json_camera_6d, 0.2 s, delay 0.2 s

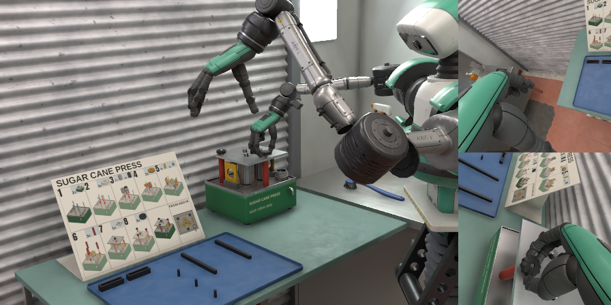R 121 -2 1913, 5 96 27, -93 15 -35, 23, tips 12 27 124, 24 66 125, 6 64 125, -10 40 61, -21 40 55. L -9 -89 1130, 4 96 27, 100 -2 -8, 96, tips 15 12 123, 21 -106 124, 4 -106 125, -13 -107 122, -28 -104 102. Base. Camera 739, -4 -96 -26
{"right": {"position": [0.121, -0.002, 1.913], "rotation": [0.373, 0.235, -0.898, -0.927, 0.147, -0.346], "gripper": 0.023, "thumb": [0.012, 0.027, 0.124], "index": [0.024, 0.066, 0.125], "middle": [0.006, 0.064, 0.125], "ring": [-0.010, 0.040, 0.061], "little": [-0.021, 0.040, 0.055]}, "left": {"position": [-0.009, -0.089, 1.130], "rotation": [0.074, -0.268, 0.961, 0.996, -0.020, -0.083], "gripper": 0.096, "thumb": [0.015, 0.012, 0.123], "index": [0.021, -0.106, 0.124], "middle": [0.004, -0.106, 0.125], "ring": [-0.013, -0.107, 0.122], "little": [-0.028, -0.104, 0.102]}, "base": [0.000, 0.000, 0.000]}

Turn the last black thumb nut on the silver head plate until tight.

{"right": {"position": [0.121, -0.001, 1.911], "rotation": [-0.266, 0.271, -0.925, -0.963, -0.031, 0.267], "gripper": 0.008, "thumb": [0.016, 0.039, 0.121], "index": [0.023, 0.060, 0.124], "middle": [0.006, 0.059, 0.123], "ring": [-0.010, 0.040, 0.058], "little": [-0.021, 0.040, 0.053]}, "left": {"position": [-0.009, -0.088, 1.129], "rotation": [0.074, -0.268, 0.961, 0.996, -0.020, -0.082], "gripper": 0.096, "thumb": [0.015, 0.012, 0.123], "index": [0.021, -0.106, 0.124], "middle": [0.004, -0.106, 0.125], "ring": [-0.013, -0.107, 0.122], "little": [-0.028, -0.104, 0.102]}, "base": [0.000, 0.000, 0.000]}
